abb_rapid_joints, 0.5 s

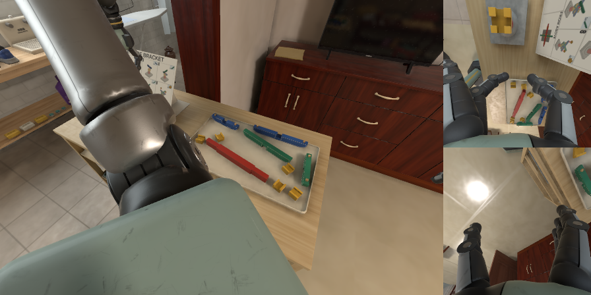R joints 132 -3 -127 69 -71 52 66, 591 -12 294, 0 0 -100, 0 100 0, 126, tips 0 -75 145, 23 74 147, 0 74 147, -23 74 147. L joints 20 136 -70 69 -70 54 -103, 54 798 293, -3 -2 -100, 82 58 -3, 32, tips 0 27 144, 23 -100 132, 0 -22 146, -23 -100 132. Torso joints 675. Base. Head 65 48. Camera 86 75 600, 28 60 -75, 91 -42 0
T_ROB_R: MoveAbsJ [131.7,-2.6,-126.9,68.6,-71.1,52.2,66.0], vmax, fine, tool0;
T_ROB_R: g_MoveTo 126.1;
T_ROB_R: Set_thumb [0.0,-75.3,145.1];
T_ROB_R: Set_index [23.0,73.6,146.7];
T_ROB_R: Set_middle [0.0,73.6,146.7];
T_ROB_R: Set_ring [-23.0,73.6,146.7];
T_ROB_L: MoveAbsJ [19.5,136.3,-70.3,69.3,-69.7,54.0,-102.5], vmax, fine, tool0;
T_ROB_L: g_MoveTo 31.6;
T_ROB_L: Set_thumb [0.0,27.2,144.2];
T_ROB_L: Set_index [23.0,-99.9,131.6];
T_ROB_L: Set_middle [0.0,-22.1,145.8];
T_ROB_L: Set_ring [-23.0,-99.9,131.6];
Set_torso [675.4];
Set_base [0.0,0.0,0.0];
Set_head [64.9,48.0];

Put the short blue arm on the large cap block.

T_ROB_R: MoveAbsJ [131.7,-2.6,-126.9,68.6,-71.2,52.3,66.0], vmax, fine, tool0;
T_ROB_L: MoveAbsJ [17.4,135.6,-56.5,79.6,-70.8,48.0,-89.4], vmax, fine, tool0;
T_ROB_L: g_MoveTo 32.6;
T_ROB_L: Set_thumb [0.0,26.2,145.2];
T_ROB_L: Set_index [23.0,-102.5,128.7];
T_ROB_L: Set_middle [0.0,-24.1,146.8];
T_ROB_L: Set_ring [-23.0,-102.5,128.7];
Set_base [-0.1,0.0,0.0];
